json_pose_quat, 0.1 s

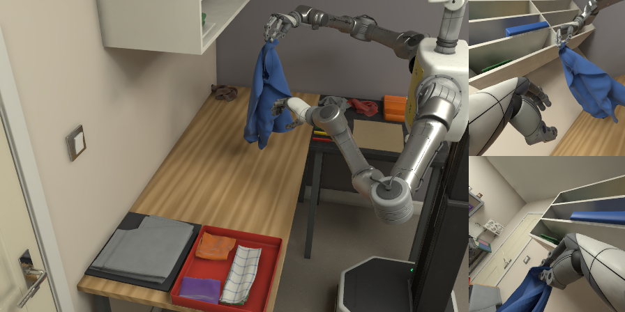R 668 -140 602, 41 64 -65, 35 55 76, 0, tips 17 41 134, 26 56 136, 2 53 135, -11 44 128. L 559 166 422, 52 -37 -77, -63 44 -64, 43, tips 14 -21 134, 25 -80 135, 6 -80 135, -11 -81 132. Base. Camera 378 1663 1195, 20 -83 -53, -97 -24 0
{"right": {"position": [0.668, -0.140, 0.602], "rotation": [0.116, 0.253, 0.872, 0.403], "gripper": 0.000, "thumb": [0.017, 0.041, 0.134], "index": [0.026, 0.056, 0.136], "middle": [0.002, 0.053, 0.135], "ring": [-0.011, 0.044, 0.128]}, "left": {"position": [0.559, 0.166, 0.422], "rotation": [0.156, -0.432, 0.835, -0.304], "gripper": 0.043, "thumb": [0.014, -0.021, 0.134], "index": [0.025, -0.080, 0.135], "middle": [0.006, -0.080, 0.135], "ring": [-0.011, -0.081, 0.132]}, "base": [0.000, 0.000, 0.000]}

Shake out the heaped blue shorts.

{"right": {"position": [0.667, -0.139, 0.603], "rotation": [0.109, 0.240, 0.876, 0.404], "thumb": [0.023, 0.084, 0.109], "index": [0.018, 0.028, 0.121], "middle": [0.006, 0.041, 0.128], "ring": [-0.011, 0.047, 0.129]}, "left": {"position": [0.559, 0.166, 0.423], "rotation": [0.156, -0.432, 0.835, -0.305], "index": [0.025, -0.081, 0.135]}}
